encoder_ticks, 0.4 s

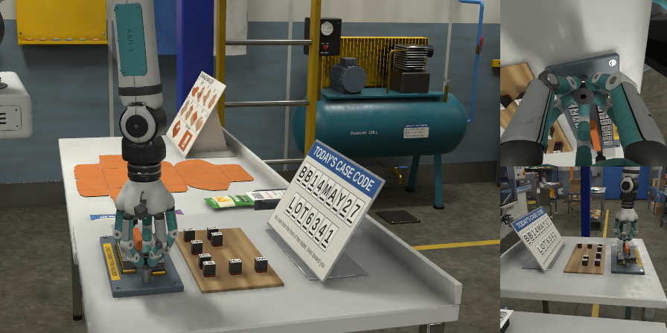R joints 28 40 135 2 4 -140, 352 -156 57, 1 0 -100, -33 94 0, 23, tips 0 -20 146, 18 -7 145, 12 15 145, -11 16 146, -18 -6 145. Torso joints 863. Base. Camera 58 -1438 563, 35 90 -25, 93 -35 2
2370,2501,3589,2074,2097,458,23,0,-20,146,18,-7,145,12,15,145,-11,16,146,-18,-6,145,863,0,0,2048

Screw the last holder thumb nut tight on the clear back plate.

2367,2503,3588,2020,2096,1045,8,0,-8,139,1,-1,134,3,1,135,-3,1,137,-2,-1,136,863,0,0,2048
